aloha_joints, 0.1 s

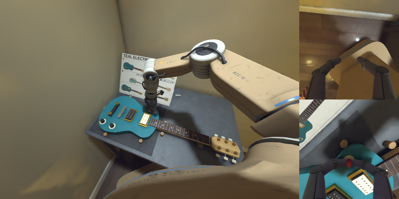R joints 93 9 -117 71 -65 10 -36, 450 -166 805, 0 0 -100, -99 -17 0, 10, tips 0 -13 130, 0 13 131. L joints 16 27 -120 51 1 -21 -97, 50 331 430, 0 0 -100, 84 -54 0, 40, tips 0 28 146, 0 -28 147. Torso joints 479. Base. Head -20 49. Camera 96 -26 1346, 62 -23 -75, -34 -94 0
[0.276, 0.478, -2.087, 0.896, 0.010, -0.361, -1.693, 0.32, 0.000, 0.028, 0.146, 0.000, -0.028, 0.147, 1.630, 0.165, -2.045, 1.242, -1.129, 0.178, -0.631, 0.08, 0.000, -0.013, 0.130, 0.000, 0.013, 0.131, 0.479, 0.000, 0.000, 0.000, -0.351, 0.849]

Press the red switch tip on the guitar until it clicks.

[0.276, 0.478, -2.087, 0.896, 0.011, -0.361, -1.693, 0.32, 0.000, 0.028, 0.146, 0.000, -0.028, 0.146, 1.632, 0.167, -2.044, 1.247, -1.131, 0.178, -0.629, 0.00, 0.000, -0.011, 0.129, 0.000, 0.010, 0.129, 0.479, 0.000, 0.000, 0.000, -0.351, 0.849]
